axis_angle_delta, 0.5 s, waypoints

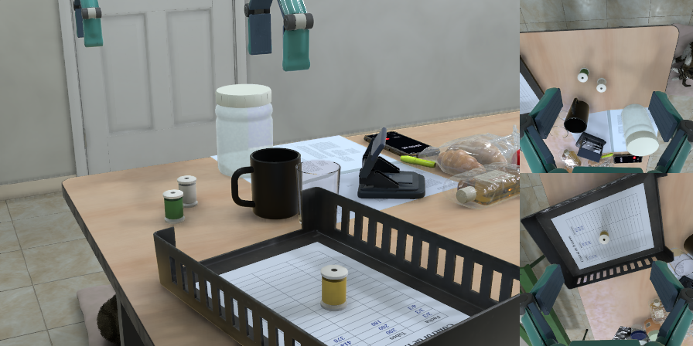R 582 -230 300, 0 0 -100, 0 100 0, 96. L 434 176 277, 0 0 -100, 0 100 0, 96. Camera 320 -944 433, 30 90 -32, 95 -33 -2

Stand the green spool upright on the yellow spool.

right position: -0.5 2.7 -1.5; rotation: 0.14 -0.26 0.96 3.5; gripper: 5.8
left position: -2.0 2.5 0.0
